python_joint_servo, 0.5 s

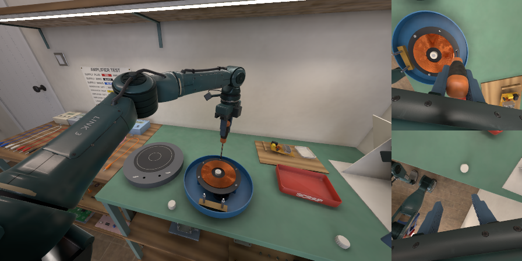R joints 102 73 -89 121 -81 100 10, 367 -310 175, 0 -1 -100, 64 -77 0, 56. L joints 108 10 -105 52 111 -92 112, 584 81 211, 0 1 -100, 94 -33 0, 29. Torso joints 334. Base. Camera 113 32 486, 80 30 -51, 35 -94 0
right.servo_j([1.779, 1.267, -1.549, 2.110, -1.405, 1.737, 0.166])
right.gripper.move(0.056)
left.servo_j([1.891, 0.167, -1.836, 0.916, 1.939, -1.605, 1.947])
left.gripper.move(0.029)
torso.move(0.334)
base.move(0.000, 0.000, 0.000)

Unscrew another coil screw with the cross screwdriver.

right.servo_j([1.778, 1.267, -1.549, 2.109, -1.406, 1.736, 0.166])
left.servo_j([1.901, 0.153, -1.846, 0.885, 1.962, -1.622, 2.059])
left.gripper.move(0.000)
